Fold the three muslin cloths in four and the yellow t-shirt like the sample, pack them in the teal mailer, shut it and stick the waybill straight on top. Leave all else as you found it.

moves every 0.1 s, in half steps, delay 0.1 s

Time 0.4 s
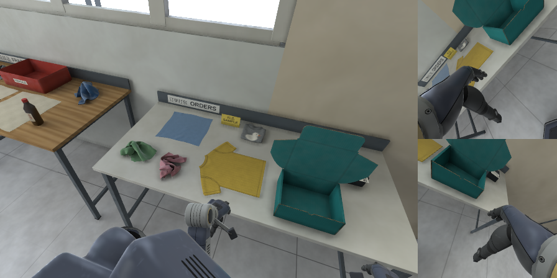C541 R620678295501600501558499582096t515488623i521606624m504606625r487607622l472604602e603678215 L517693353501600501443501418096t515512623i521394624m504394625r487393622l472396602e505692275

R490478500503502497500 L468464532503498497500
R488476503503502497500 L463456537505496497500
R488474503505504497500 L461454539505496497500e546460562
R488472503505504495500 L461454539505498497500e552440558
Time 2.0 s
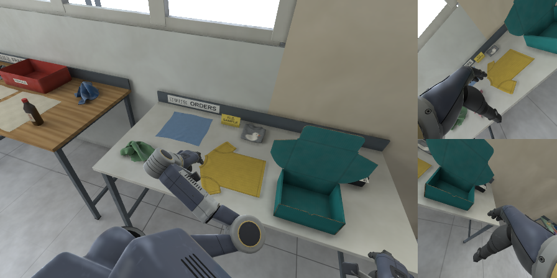C541 R614659298511599513563483576096t515488623i521606624m504606625r487607622l472604602e610666217 L490659383508599515451517415096t515512623i521394624m504394625r487393622l472396602e528640316

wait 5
R496498499 L496500499
hold
R496496499
hold
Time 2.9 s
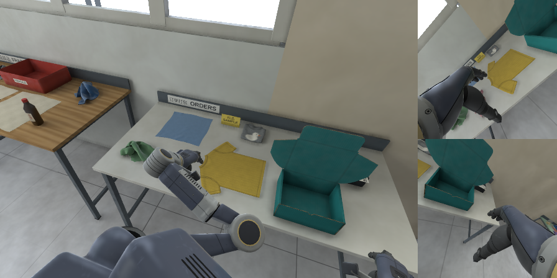C541 R613659297511599513563483575096t515488623i521606624m504606625r487607622l472604602e610666217 L490659383508599515451517415096t515512623i521394624m504394625r487393622l472396602e528640316

hold
hold
B502505502
B504513505
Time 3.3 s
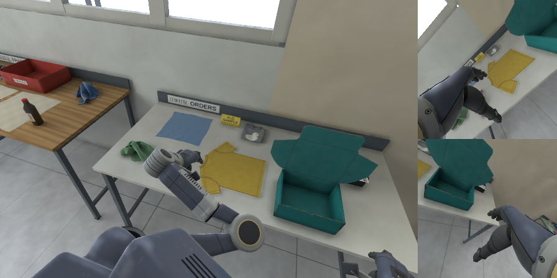C541 R613658298511599513563483575096t515488623i521606624m504606625r487607622l472604602e610666217 L490659383508599515451517415096t515512623i521394624m504394625r487393622l472396602e528640316

B507522507
L489502506 B509529510
B511537513
B513544516
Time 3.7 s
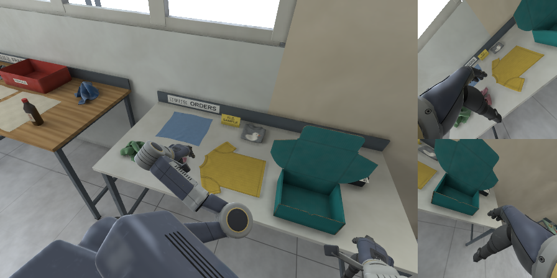C541 R605658310511599514561483577096t515488623i521606624m504606625r487607622l472604602e605665227 L480659392508599515453517413096t515512623i521394624m504394625r487393622l472396602e521639325

B515550518
B517555520
B518560521
B519563522
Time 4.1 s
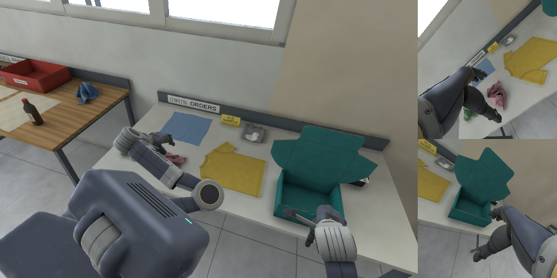C541 R586658334510599514557483580096t515488623i521606624m504606625r487607622l472604602e592666251 L457658410507599516458517411096t515512623i521394624m504394625r487393622l472396602e502639344

B519565523
B519566524
B519566524
B519564523
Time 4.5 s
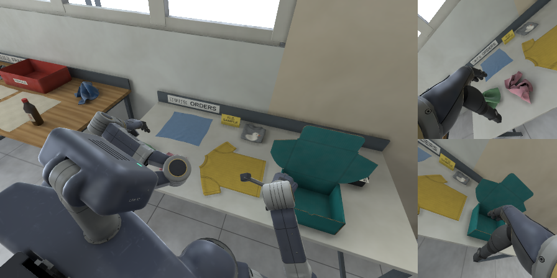C541 R557658368509599515550483585096t515488623i521606624m504606625r487607622l472604602e567666288 L422659433506599516466517408096t515512623i521394624m504394625r487393622l472396602e470639373

B519562522
B518559521
B516555520
B515549518
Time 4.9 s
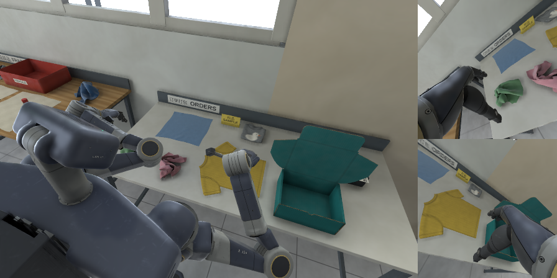C541 R535658391508599515545483588096t515488623i521606624m504606625r487607622l472604602e552666309 L396659448505599516471517406096t515512623i521394624m504394625r487393622l472396602e451639388

B513543515
B511536513
B509528510
B507520507
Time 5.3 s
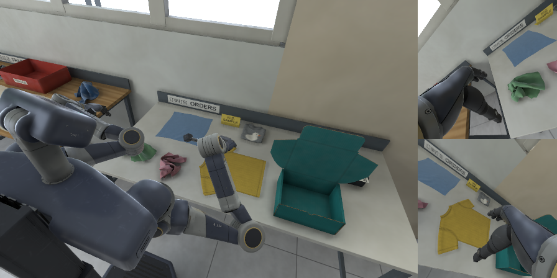C541 R515658409507599515541483590096t515488623i521606624m504606625r487607622l472604602e534666330 L373659459505599516475517405096t515512623i521394624m504394625r487393622l472396602e428639404

B504512504
hold
hold
B500500500
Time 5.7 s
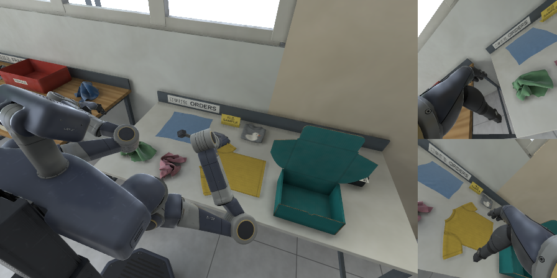C541 R512658412507599516540483590096t515488623i521606624m504606625r487607622l472604602e531666333 L370659460504599516476517404096t515512623i521394624m504394625r487393622l472396602e425639406

B504501500
B511501500
B521501500
B531501500
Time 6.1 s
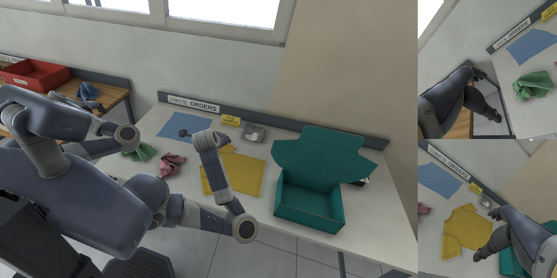C541 R513658414507598516540482590096t515488623i521606624m504606625r487607622l472604602e532666335 L371658462504598517476517404096t515512623i521394624m504394625r487393622l472396602e426639408

B540501499
B547502499
B551502500
B553502500
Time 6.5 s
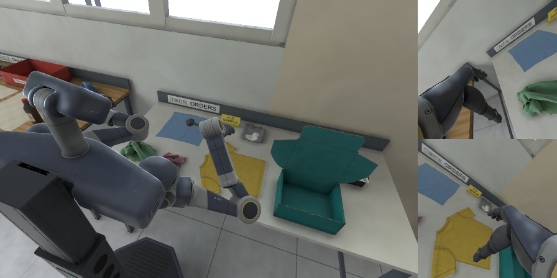C541 R519658432507599516541483590096t515488623i521606624m504606625r487607622l472604602e536666351 L377658481504599517476517404096t515512623i521394624m504394625r487393622l472396602e431640424

B554502499
B553502499
B549502500
B543502500
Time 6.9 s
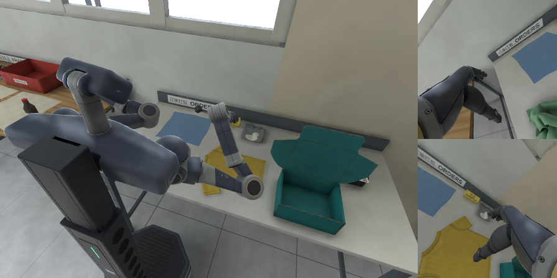C541 R526658454507599516541483590096t515488623i521606624m504606625r487607622l472604602e543666373 L384659504504599516476517404096t515512623i521394624m504394625r487393622l472396602e438639447

B536501499
B528501499
B519501500
B509501500
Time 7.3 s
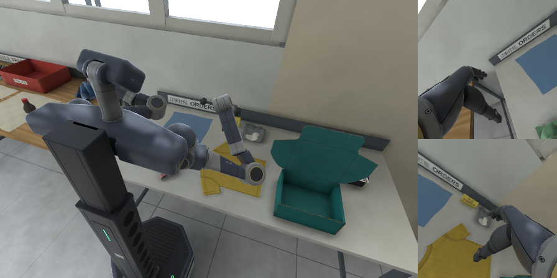C541 R530659468507599516541483590096t515488623i521606624m504606625r487607622l472604602e548666388 L388659518504599516476517404096t515512623i521394624m504394625r487393622l472396602e442639462

hold
hold
hold
hold
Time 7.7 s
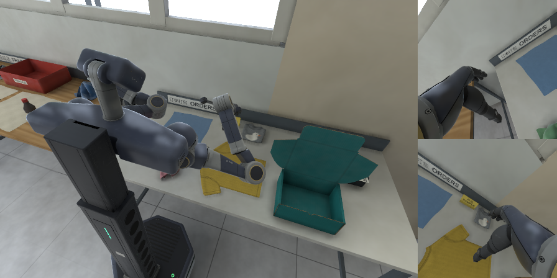C541 R530658468507598516541483590096t515488623i521606624m504606625r487607622l472604602e549666391 L388658518504598517476517405096t515512623i521394624m504394625r487393622l472396602e443639465

hold
hold
hold
hold
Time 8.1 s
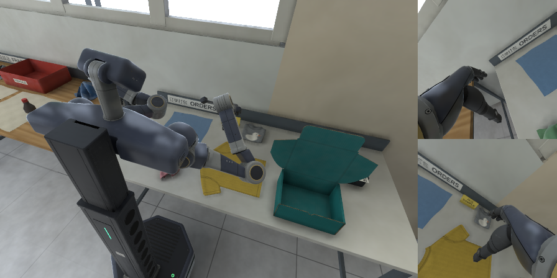C541 R530658469507599516541483590096t515488623i521606624m504606625r487607622l472604602e549666391 L389659519504599516476517405096t515512623i521394624m504394625r487393622l472396602e443639465

R495504507t500506501i500494501m500493500r500493500l500495503 L503504503t500494501i500506501m500507500r500507500l500505503
R492510520t500512501i500488501m500488500r500488500l500491505 L513512513t500489501i500512501m500512500r500512500l500509505
R489518533498498500500t500511501i500487501m500488500r500488500 L521520522498502500500t500489501i500513501m500512500r500512500
R485524544496498501500t500513500i500488500m500488500r500488500l501490504 L529524529496502501500t500487500i500512500m500512500r500512500l501510504
